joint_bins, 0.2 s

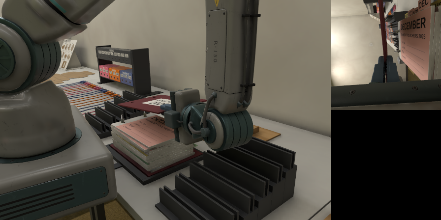R joints 31 50 -2 131 58 84 87, 352 32 164, 1 99 -13, 1 -13 -99, 3. Torso joints 559. Base. Camera 73 -509 364, 43 85 -31, 88 -47 -5

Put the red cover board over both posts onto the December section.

133 134 124 137 122 122 114 0 128 128 128 128
